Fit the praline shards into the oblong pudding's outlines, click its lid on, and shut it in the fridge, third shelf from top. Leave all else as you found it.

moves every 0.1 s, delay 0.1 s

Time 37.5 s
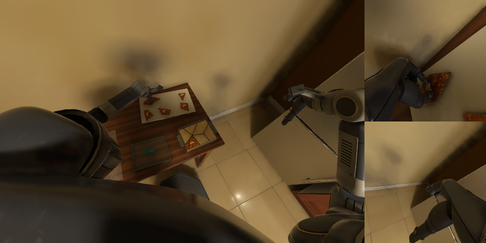C560 R604596318503600508540492591096t515488623i521606624m504606625r487607622l472604602e618599237 L448662386500600499521499402007t516470624i516439625m506456569r490460561l479461555e408599297 E520560

L500496499m500500497l500500498e499496503
L500491499m500500497r500499497l500499498e497494503
L500486499t501489497m500500497e497494503
L500482499e497494503
L500480498m500499497r499499499l500499499e496492503
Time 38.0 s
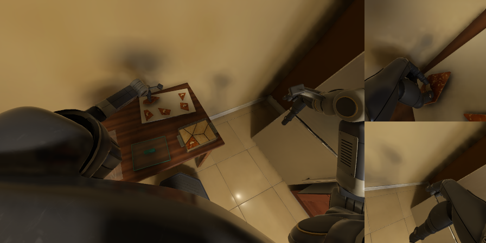C560 R604596318503600508540492591096t515488623i521606624m504606625r487607622l472604602e618599237 L449658386500600500521500402007t516470624i516440625m506456565r491459557l479460552e406596298 E520560

L500484498
L500489499
L499494499r500499499l500499499
hold
L500499499
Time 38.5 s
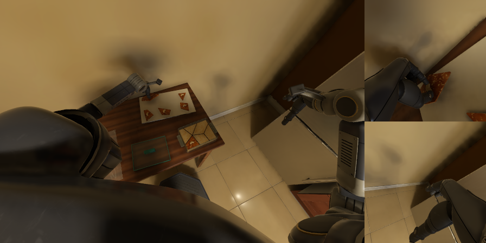C560 R604596318503600508540492591096t515488623i521606624m504606625r487607622l472604602e618599238 L448651386500600500521499402008t516470624i515440625m506455562r490458556l478458551e405594298 E520560

hold
L501499499
L504498496500504500500
L509497493500509500500
L517496488501516500500
L525495482501523500500e492492496
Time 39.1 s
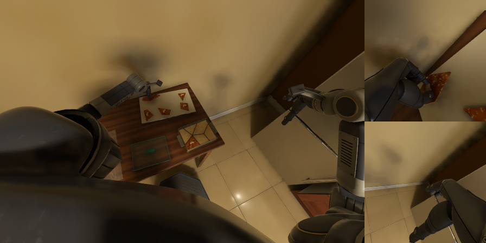C560 R604596318503600508540492591096t515488623i521606624m504606625r487607622l472604602e618599237 L453651384500600500507500400008t516470624i515440625m506455562r490458556l478458551e403594296 E520560

L531493478500529500500e490486498
L535492475500534500500e491483501
L537492474500536500500e492480505
L537492474500535499500e495479510
L537493474500535499500
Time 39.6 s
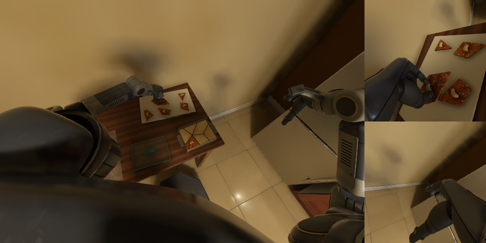C560 R604596318503600508540492591096t515488623i521606624m504606625r487607622l472604602e618599238 L472647371500600501447500415008t516470624i515440625m506455562r490458556l478458551e399584298 E520560

L537494474500536500500
L537496474500536500500
L538498475500536499500
L537499475499536499500
L537500474499536500500
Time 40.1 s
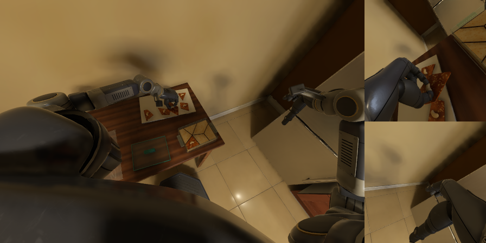C560 R604596318503600508540492591096t515488623i521606624m504606625r487607622l472604602e618599238 L493645357500600500405500468008t516470624i515440625m506455562r490458556l478458551e404581308 E520560

L537500474500536500500e527507524
L537500474500535499500e531505526
L537501474500535499500e535504526
L537501474501536500500
L537500474501536500500
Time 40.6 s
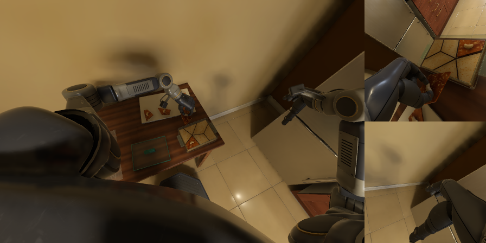C560 R604596318503600508540492591096t515488623i521606624m504606625r487607622l472604602e618599237 L514646343500600500407500536008t516470624i515440625m506455562r490458556l478458551e422584322 E520560

L536500475500534500500
L532500478500531500500e547498519
L526500481500526499500e543496515
L518500486500518499500
L511500491500511500500
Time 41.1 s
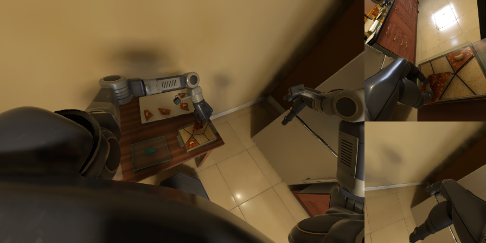C560 R604596318503600508540492591096t515488623i521606624m504606625r487607622l472604602e618599237 L530646332501600500438501579008t516470624i515440625m506455562r490458556l478458551e444583330 E520560

L504500496500506500500
L500499499
hold
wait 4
L498500499
hold
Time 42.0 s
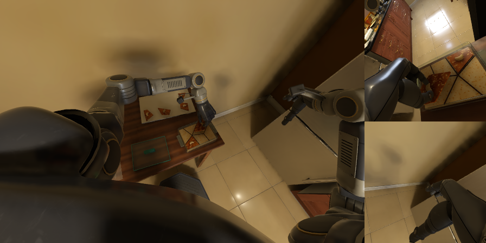C560 R604596318503600508540492591096t515488623i521606624m504606625r487607622l472604602e618599237 L531646331501600500443501582008t516470624i515440625m506455562r490458556l478458551e447583331 E520560

hold
hold
L499501499
L499504499
L499509499
L499512499
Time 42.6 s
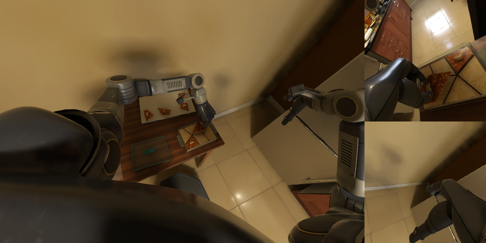C560 R604596318503600508540492591096t515488623i521606624m504606625r487607622l472604602e618599237 L531648331501600500443501582008t516470624i515440625m506455562r490458556l478458551e447585330 E520560

L499512499
L500512499
L500509499
L499506499
L499504499
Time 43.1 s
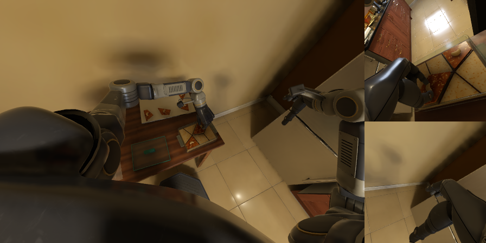C560 R604596318503600508540492591096t515488623i521606624m504606625r487607622l472604602e618599237 L531654331501600499443501582008t516470624i515440625m506455562r490458556l478458551e448588329 E520560

L499502499
hold
hold
Lt500491498i501508498
Lt500497499i500503499
Lt500501500i500499500
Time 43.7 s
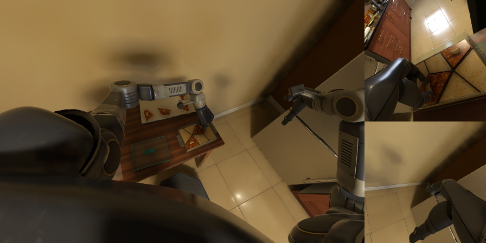C560 R604596318503600508540492591096t515488623i521606624m504606625r487607622l472604602e618599237 L531655331501600500443501582008t516470624i515439626m506455562r490458556l478458551e449588329 E520560

Lt500502500i500498500
Lt500503500i500497500
Lt500503500i500497500
Lm500500501
Lt500501500i500497500m500500502r500502503l500501501
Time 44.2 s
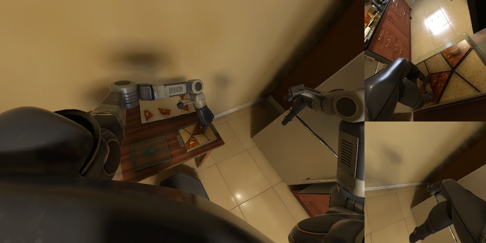C560 R604596318503600508540492591096t515488623i521606624m504606625r487607622l472604602e618599237 L531655331501600500443501582014t515473624i515435626m506455562r490458556l478458551e449588329 E520560

Lm500501504r500502506l501502505
L499496499m500502508l500502504
L499493500m500501504l501501506e500493503
L497488500500498500500m500502505r500500502
L494485501500496500500t500503500i500497499m500501504r500500502l501501504
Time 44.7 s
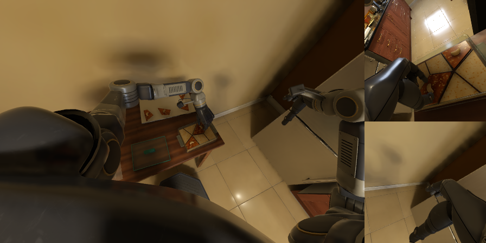C560 R604596318503600508540492591096t515488623i521606624m504606625r487607622l472604602e618599237 L531653331501600500442501582015t515474624i515432626m506456569r490460562l479460557e447586330 E520560

L487485503500490500500r500500502l500500502
L480487506500483500500i500498500r500500502l500500501
L471491509500476500500m500499501r500500502e457497488
L464495510500470500500m500499501e450498481
L461498511500467501500e448498475
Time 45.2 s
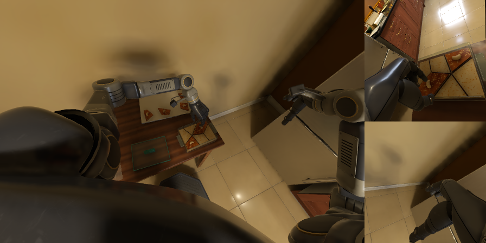C560 R604596318503600508540492591096t515488623i521606624m504606625r487607622l472604602e618599237 L520647335500600500420500560018t515477624i516429625m506457573r490460565l479461559e427584324 E520560

L461500511500466501500e452498471
L461500512500465500500e456497468
L461499512500465500500e460495467
L460499512500466500500e465493467
L461499512500466500500
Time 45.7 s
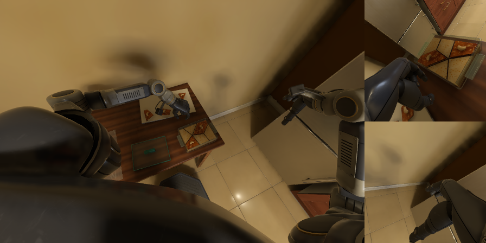C560 R604596318503600508540492591096t515488623i521606624m504606625r487607622l472604602e618599238 L499647342500600500400500497019t515477624i516430625m506457574r490460566l479461559e403581306 E520560

L461499512500466501500
L461499512500465501500
L461500511500465500500
L461500511500466500500
L461501512500466500500
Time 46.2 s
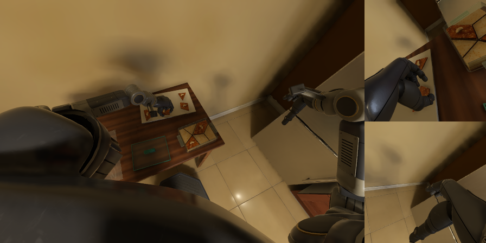C560 R604596318503600508540492591096t515488623i521606624m504606625r487607622l472604602e618599238 L477646349500600500423500436019t515477624i516430625m506457574r490460566l479461559e392583286 E520560

L461502513500465500500
L461504512500465501500
L461505512500466501500
L466506511500470500500
L471507508500475500500e510516492
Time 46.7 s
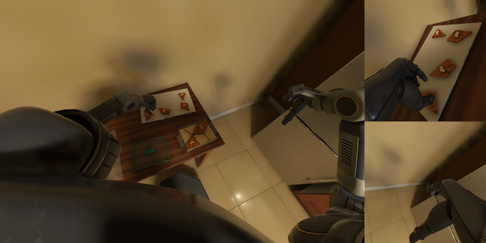C560 R604596318503600508540492591096t515488623i521606624m504606625r487607622l472604602e618599238 L455649356501600500479500402019t515477624i516430625m506457574r490460566l479461559e396596272 E520560

L480505505500482501500
L488503503500489501500
L494501501500495501500
L498500500500498500500
hold
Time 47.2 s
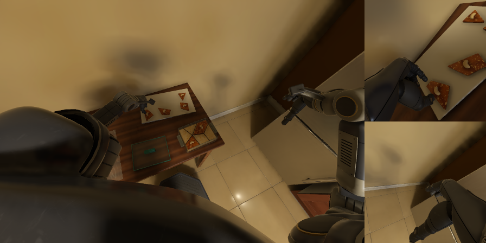C560 R604596318503600508540492591096t515488623i521606624m504606625r487607622l472604602e618599238 L447651358500600500503500400019t515477624i516430625m506457574r490460566l479461559e398600270 E520560

hold
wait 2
L501499499
hold
L501499498
hold
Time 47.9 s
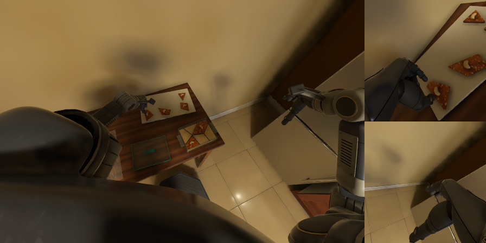C560 R604596318503600508540492591096t515488623i521606624m504606625r487607622l472604602e618599238 L447651358500600500503500400019t515477624i516430625m506457574r490460566l479461559e398600270 E520560

hold
hold
L500504499
L499508499
L499514499
L500519499
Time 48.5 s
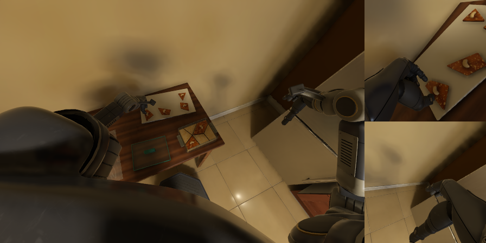C560 R604596318503600508540492591096t515488623i521606624m504606625r487607622l472604602e618599238 L447653358500600500504500400019t515477624i516430625m506457574r490460566l479461559e399601270 E520560

L500518499
L499515499
L500510499
L499505499
hold
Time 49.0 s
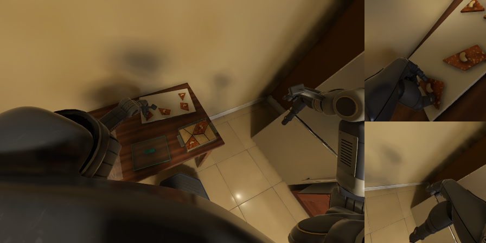C560 R604596318503600508540492591096t515488623i521606624m504606625r487607622l472604602e618599238 L447662358500600500504500400019t515477624i516430625m506457574r490460566l479461559e401604268 E520560

L500500499
Lt500497500i500504500
Lt500496500i500505500
Lt500496500
Lt500496500i500505500
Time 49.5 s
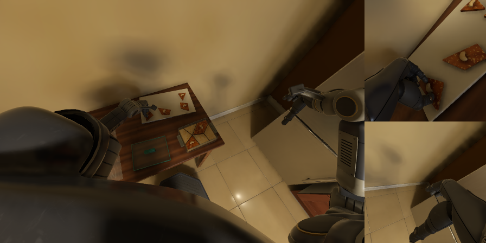C560 R604596318503600508540492591096t515488623i521606624m504606625r487607622l472604602e618599238 L447662358500600500504500400013t515473624i516433626m506457574r490460566l479461559e401604268 E520560

Lt500497500i500505500
Lt500497500i500505500
Lt500502500i500506500
Li500504500
Lt500495499i500505498
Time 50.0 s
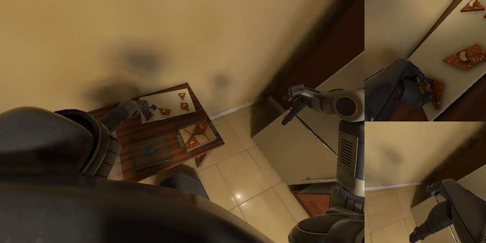C560 R604596318503600508540492591096t515488623i521606624m504606625r487607622l472604602e618599238 L447662358500600500504500400011t515474624i516440626m506457574r490460566l479461559e401604268 E520560

Lt501488497i501506497m500500497r500500498l500500498
Lt501485497i501509497r500500497
Lt501488497m500500497l501500497
Lt500493498i501507498m500500497r500500497
Lm500500497r500500497l501499498
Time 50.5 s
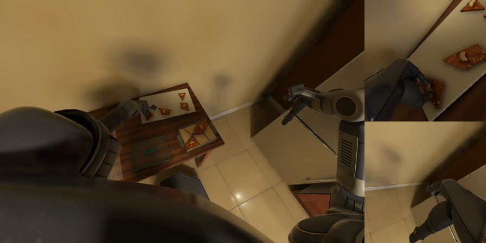C560 R604596318503600508540492591096t515488623i521606624m504606625r487607622l472604602e618599238 L447662358500600500504500400007t515470624i516440625m506456570r490460562l479461556e401604268 E520560

Lm500500497l500500498
L500498499t500496499i500503499m500500497r500500497l500500498
L500496499m500500497r500499498l500499498
L500491499
L500487499i501504499
L500483499e494492505
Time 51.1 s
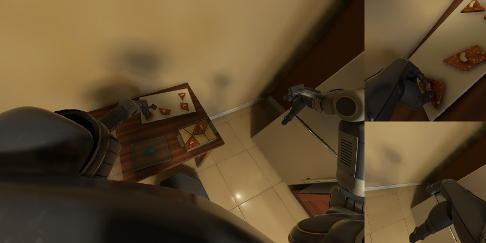C560 R604596318503600508540492591096t515488623i521606624m504606625r487607622l472604602e618599238 L447659358500600500503500400008t515471624i515439625m506456566r490459559l479459553e400603269 E520560

L500480499
L500483499m500500501l500500501
L500489499
L500495499
hold
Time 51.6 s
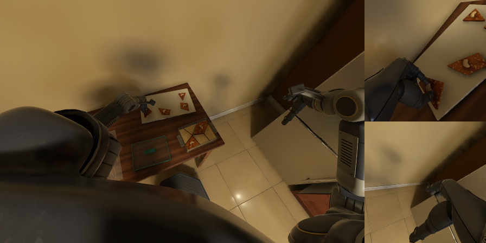C560 R604596318503600508540492591096t515488623i521606624m504606625r487607622l472604602e618599238 L447652358500600500504500400008t515471624i516439625m507456566r490459559l478459554e398600270 E520560

hold
hold
L504498496
L509496493
L516495488500499501500
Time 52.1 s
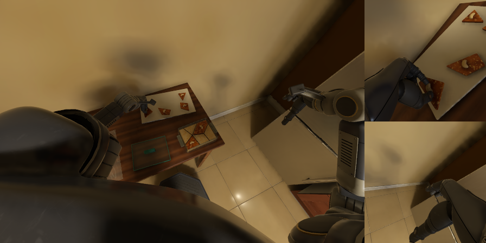C560 R604596318503600508540492591096t515488623i521606624m504606625r487607622l472604602e618599238 L449651357500600500504500400008t515471624i516439625m507456567r490459559l478459554e399601270 E520560

L524493483
L531491479500499500500
L535490476
L538491474500499500500i500505498e515514511
L539493473500498500500i500504499e518516514
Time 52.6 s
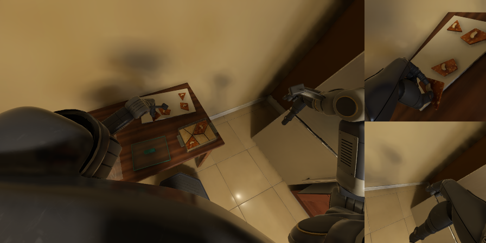C560 R604596318503600508540492591096t515488623i521606624m504606625r487607622l472604602e618599238 L466646346500600500506500400008t515471624i516439625m507456567r490459559l478459554e405608273 E520560

L539496473500498500500t501495499i501505498e523518514
L539498473t501493499i501506498m500500499r499499499l500500499
L539500473500499500500t501492499i501508498m500499498l500500498
L540501473500498500500t500496499i500504499
L539502473m499500500l501500500
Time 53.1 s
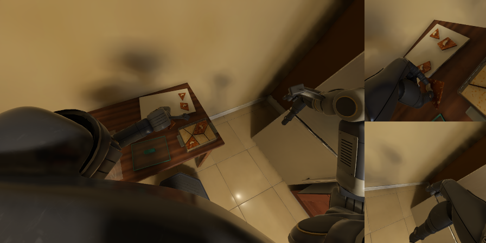C560 R604596318503600508540492591096t515488623i521606624m504606625r487607622l472604602e618599238 L489646331500600501509501400008t515470624i515439625m507455565r490458558l478459552e420619279 E520560

L537502474500499500500m500501501r500500501
L532501478500499500500
L527501482500499500500m500500501l500500501
L519501487
L511500491
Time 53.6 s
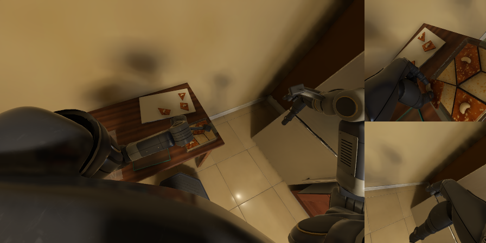C560 R604596318503600508540492591096t515488623i521606624m504606625r487607622l472604602e618599238 L505646320499600501511501401008t515471624i516439625m506456566r490458559l478459554e438627277 E520560

hold
L500500499
hold
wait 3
L498499499
hold
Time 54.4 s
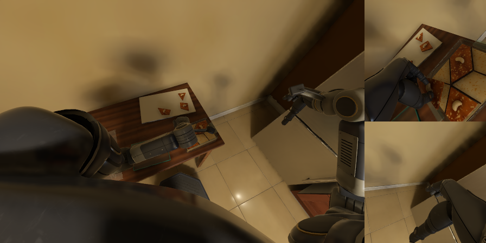C560 R604596318503600508540492591096t515488623i521606624m504606625r487607622l472604602e618599238 L507646319500600501511501401008t515471624i515439625m506456566r490458559l478459554e439628277 E520560

L498500499
L499500499500499500500
hold
hold
L499502500500501500500
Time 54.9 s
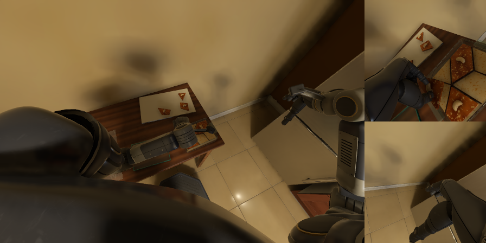C560 R604596318503600508540492591096t515488623i521606624m504606625r487607622l472604602e618599238 L506646319499600500512501401008t515471624i515439625m506456566r490458559l478459554e440628276 E520560

L500505500
L500509500500501500500
L499512500500501500500
L499513500500501500500
L500512499
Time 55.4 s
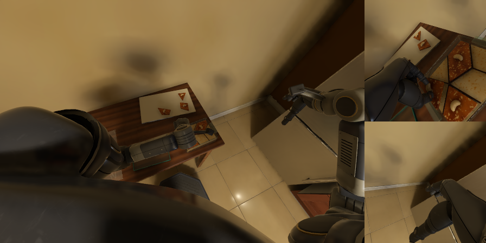C560 R604596318503600508540492591096t515488623i521606624m504606625r487607622l472604602e618599238 L507652320499600500510500400008t515471624i515439625m506456566r490458559l478459554e436626279 E520560

L499509499
L499506499
L499504499
L499502499
hold
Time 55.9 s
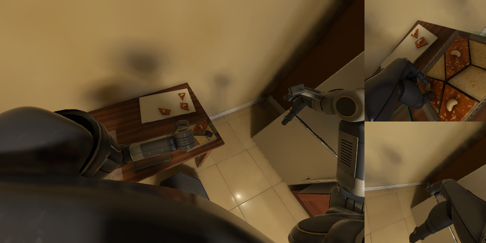C560 R604596318503600508540492591096t515488623i521606624m504606625r487607622l472604602e618599238 L507655320499600500509500400008t515471624i515439625m506456566r490458559l478459554e435626279 E520560

hold
Lt500497499i501503499
Lt500499500i500501500
Lt500501500i500499500
Lt500502500i499498500
Lt500503500i500497500
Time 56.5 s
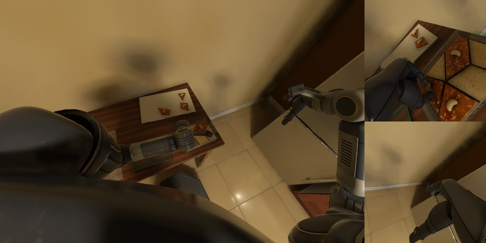C560 R604596318503600508540492591096t515488623i521606624m504606625r487607622l472604602e618599238 L507655320499600500509500400009t515471624i516438625m506456566r490458559l478459554e435626279 E520560

hold
Lt500501500i500496500m500500502r500500502l500500502
Ll501501504
Lm500500502
L499497500m500500502r500500502l501501503
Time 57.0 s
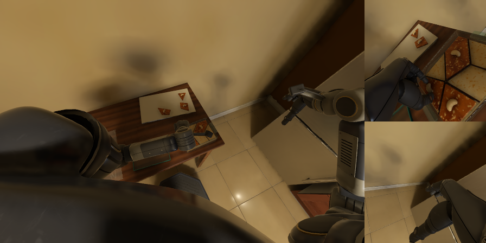C560 R604596318503600508540492591096t515488623i521606624m504606625r487607622l472604602e618599238 L507655320499600500509500400014t515474624i515434625m506456568r490458561l478460556e435626279 E520560

L499494500m500500502r500500502l500501502
L499490501m500500502r500500502
L500486503m500500505r500502504l500500501
L500485511500498500500t500496499i500505499m500500503r500501502
L499487519500496500500t500501500i499500500m500500503r500501502
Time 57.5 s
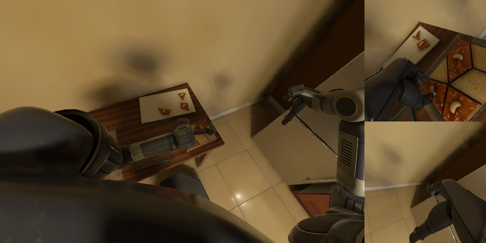C560 R604596318503600508540492591096t515488623i521606624m504606625r487607622l472604602e618599238 L507650321499600500510500400014t515474624i515433625m506456573r490459565l478461559e439628277 E520560

L499491528500494500500t500497500i500503500m500500501e519504503
L499495536501493500500t500501501i500498501e512497524
L499497543501492499500i500499500e506491537
L499498547500491499500e505487540
L499499548500490499500e507485538
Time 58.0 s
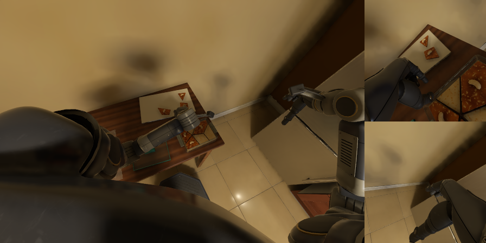C560 R604596318503600508540492591096t515488623i521606624m504606625r487607622l472604602e618599238 L507647341499600500523500403013t515473624i515434625m506456574r490460566l478461559e446625290 E520560

L500500547501490499500e508485534
L500503545501491499500e509485530
L499505544501492500500e510485527
L499506539501493500500e510486523
L499506532501494499500
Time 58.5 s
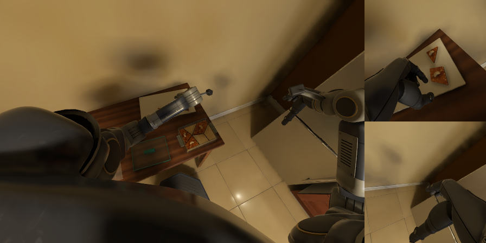C560 R604596318503600508540492591096t515488623i521606624m504606625r487607622l472604602e618599238 L507649364500600500538500407013t515473624i515434625m506456574r490460566l478461559e450618303 E520560

L499504522501495499500
L499502513501497500500
L499501506
hold
L499500499500500500500
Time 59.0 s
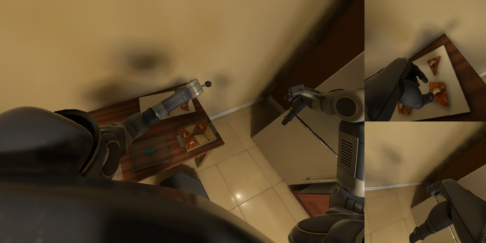C560 R604596318503600508540492591096t515488623i521606624m504606625r487607622l472604602e618599237 L507651376500600500545500411013t515473624i515434625m506456574r490460566l478461559e453614309 E520560

hold
hold
L499503499
L499507498
L498513498
L498518498
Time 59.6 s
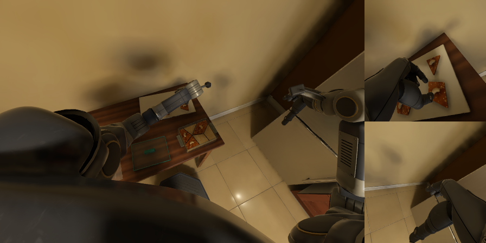C560 R604596318503600508540492591096t515488623i521606624m504606625r487607622l472604602e618599237 L507653375500600500545500411013t515473624i515434625m506456574r490460566l478461559e453615308 E520560

L498518498
L499515499
L499510499
L499506499
hold
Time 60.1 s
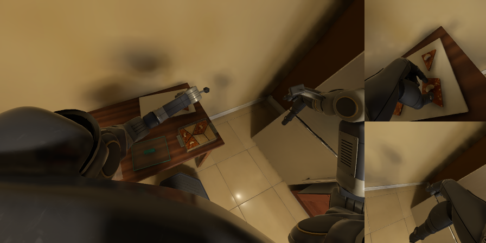C560 R604596318503600508540492591096t515488623i521606624m504606625r487607622l472604602e618599237 L507662375500600500545500411013t515473624i515434625m506456574r490460566l478461559e454617306 E520560

hold
Lt500496500i500502500
Lt500494500i500504500
Li500504500
Lt500495500i500504500
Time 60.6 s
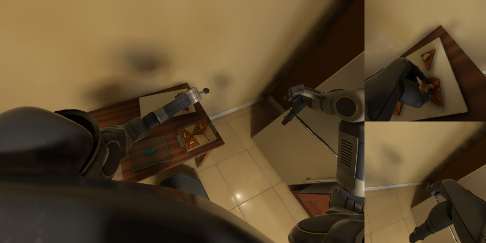C560 R604596318503600508540492591096t515488623i521606624m504606625r487607622l472604602e618599237 L507662375500600500545500411007t515468625i515437625m506456574r490460566l478461559e454617306 E520560

Lt500495500i500504500
Li501504500
Lt500499500i500501500
L499500499t500495498i501505498m500500499r500500499
Lt501491497i501509497m500500497r500500497l501500498
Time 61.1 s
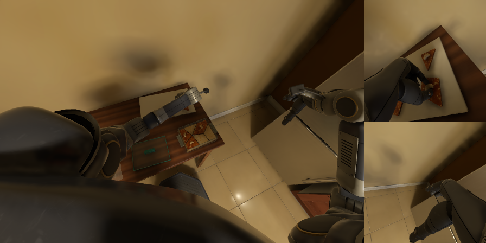C560 R604596318503600508540492591096t515488623i521606624m504606625r487607622l472604602e618599237 L507662375500600500545500411003t515465625i516439625m506456574r490460566l478461559e454617306 E520560

Lt501489496i502511496
Lm500500497r500500497l501499497
Lt501489497m500500497r500500497
Lt501491498i501508498m500500497l501500498
Lt501495499i500505499m500500497r500500497l500500498
